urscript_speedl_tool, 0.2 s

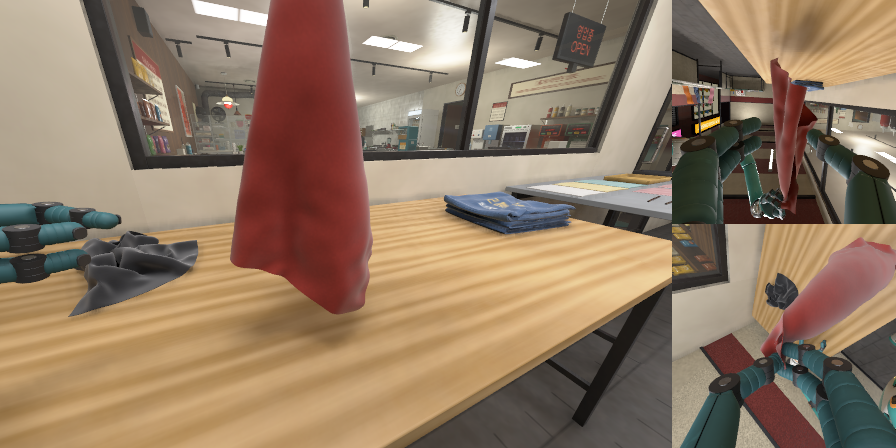R -23 -245 295, -69 71 13, 60 66 -46, 0, tips 0 -7 144, 12 5 147, -12 -2 145. L -232 77 190, 89 18 42, -43 0 90, 49, tips 0 34 146, 12 -33 147, -12 -33 147. Base. Head -25 20. Camera 1084, 0 34 94, 100 0 0

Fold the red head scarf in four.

speedl(in_tool([-0.007, 0.028, -0.022, -0.13, -0.38, -0.42]), a=5) # right
rq_move(255) # right
set_thumb([0.000, 0.000, 0.000]) # right
set_index([0.000, 0.000, 0.000]) # right
set_middle([0.000, 0.000, 0.000]) # right
speedl(in_tool([0.000, 0.000, 0.000, 0.00, 0.00, 0.00]), a=5) # left
rq_move(155) # left
set_thumb([0.000, 0.000, 0.000]) # left
set_index([0.000, 0.000, 0.000]) # left
set_middle([0.000, 0.000, 0.000]) # left
set_base([0.000, 0.000, 0.00])
set_head([0.00, 0.00])
